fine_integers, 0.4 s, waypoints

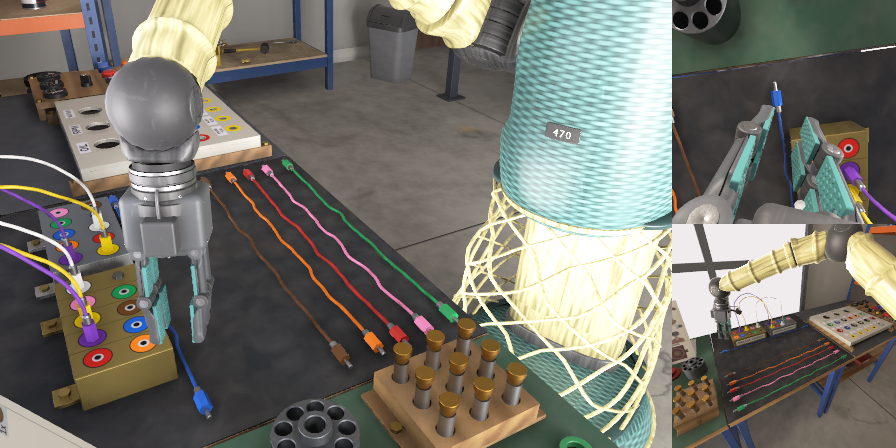R 909 -132 114, 11 10 -99, 70 -72 0, 31. Base. Camera 1183 324 531, -66 -56 -51, -65 76 0
90878,-13215,11408,-28520,-11603,-2228,3101,0,0,0

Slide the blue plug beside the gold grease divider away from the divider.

91464,-10429,5300,-26042,-17593,-130,3103,4,0,4
